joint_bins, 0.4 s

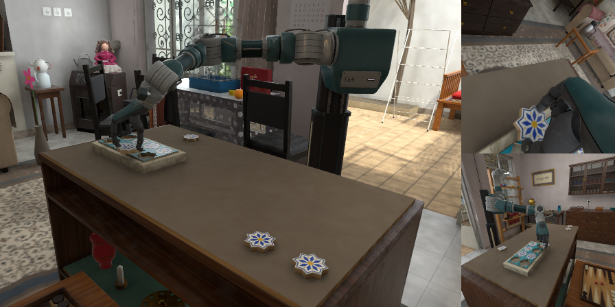R joints 102 97 -113 78 -127 76 -91, 325 -738 901, 0 0 -100, -18 -98 0, 29, tips 15 16 124, 15 76 126, 7 45 63, -10 42 56, -22 41 51. Torso joints 668. Base. Camera 1310 -495 1229, -94 5 -33, 5 100 3

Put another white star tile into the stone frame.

143 157 128 109 119 124 107 38 128 128 128 128 128 128 128 128 128 128 128 128 128 128 128 129 128 128 128
